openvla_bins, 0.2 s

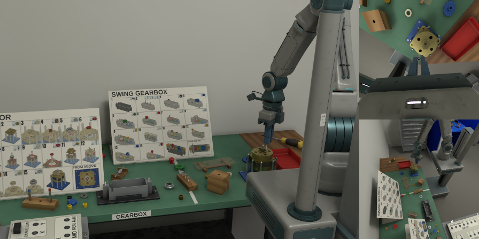R 322 73 1681, -3 93 36, 58 -28 77, 8. Base. Camera 846, 2 -93 -36

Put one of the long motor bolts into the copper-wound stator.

146 139 137 128 120 124 0 128 128 128
